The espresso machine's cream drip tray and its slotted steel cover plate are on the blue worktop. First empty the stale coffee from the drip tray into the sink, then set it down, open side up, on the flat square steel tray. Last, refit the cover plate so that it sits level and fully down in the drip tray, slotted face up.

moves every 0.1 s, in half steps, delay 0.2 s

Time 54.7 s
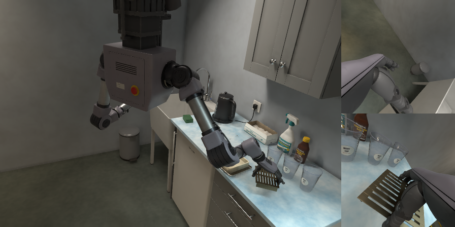C525 R633706510507600503596494472096t516483621i526610622m505600627r484603622l457617592e551641456 L438676663538557573584446498096t515512623i526395624m505394625r484394622l460398603e407660559

R465502581501534498500
R464502580501534498500
R459502580500532500500
R457504579500532500500
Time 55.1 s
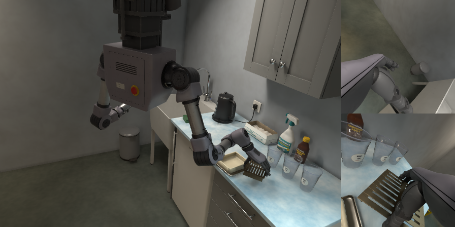C525 R625706527509600501586493449096t516483621i526610622m505600627r484603622l457617592e541656481 L438676663538557573584446498096t515512623i526395624m505394625r484394622l460398603e407660559

R457504577498532499500
R454506578498532499500
R453506575500532500500
R454504569500530500500
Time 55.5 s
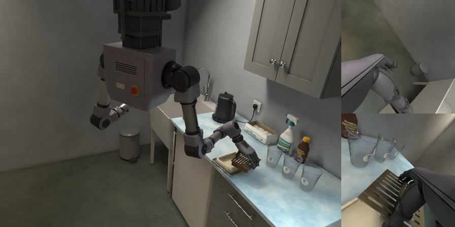C525 R614707545509600498569492428096t516483621i526610622m505600627r484603622l457617592e534661504 L438676663538557573584446498096t515512623i526395624m505394625r484394622l460398603e407660559

R461504559501526498500
R471504544500520500500
R480502530500514500500
R492500516
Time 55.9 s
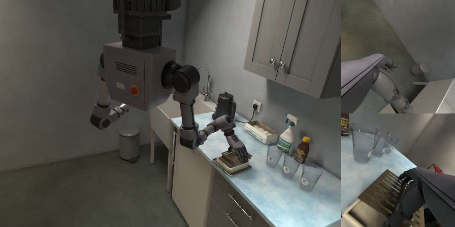C525 R607708556510599497556492417096t516483621i526610622m505600627r484603622l457617592e530660520 L438676663538557572584446498096t515512623i526395624m505394625r484394622l460398603e407660559

hold
hold
hold
hold
